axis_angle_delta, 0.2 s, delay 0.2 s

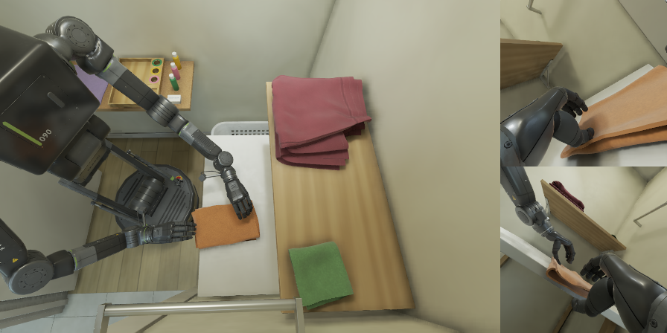R 438 -90 14, 75 40 -53, 47 25 85, 49, tips 15 15 124, 21 79 126, 4 79 125, -13 80 122, -27 82 109. L 601 39 37, 49 -47 -74, -53 51 -67, 34, tips 15 -22 125, 21 -71 125, 4 -71 125, -13 -72 122, -28 -73 109. Base. Camera 692 -132 987, -13 37 -92, 92 38 3

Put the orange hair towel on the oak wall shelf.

right position: 0.1 0.2 -0.1; rotation: -0.57 0.70 -0.43 0.1; gripper: 5.5; thumb: 0.0 -0.3 0.0; index: 0.0 0.4 0.0; middle: 0.0 0.3 0.0; ring: 0.0 0.3 0.0; little: 0.0 0.3 0.0
left position: -0.1 0.0 -0.3; rotation: -0.19 0.83 0.53 0.1; gripper: 4.1; thumb: 0.1 0.7 0.0; index: 0.0 0.0 0.0; middle: 0.0 0.0 0.0; ring: 0.0 0.0 0.0; little: 0.0 0.0 0.0
base: 0.0 0.0 0.0
